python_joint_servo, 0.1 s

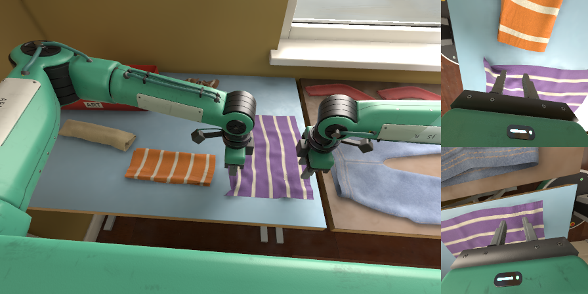R joints 92 51 -109 125 -100 75 -14, 450 -211 46, 0 0 -100, -100 1 0, 36. L joints 86 18 -101 112 82 -80 5, 446 -9 47, -1 0 -100, 100 0 -1, 36. Torso joints 553. Base. Head 4 54. Camera 128 4 575, 58 4 -81, 7 -100 0
right.servo_j([1.601, 0.894, -1.902, 2.189, -1.745, 1.308, -0.249])
right.gripper.move(0.036)
left.servo_j([1.506, 0.314, -1.767, 1.954, 1.432, -1.397, 0.085])
left.gripper.move(0.036)
torso.move(0.553)
base.move(0.000, 0.000, 0.000)
head.move(0.071, 0.942)

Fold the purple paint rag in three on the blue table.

right.servo_j([1.594, 0.872, -1.891, 2.127, -1.731, 1.304, -0.289])
left.servo_j([1.501, 0.304, -1.762, 1.891, 1.438, -1.394, 0.032])
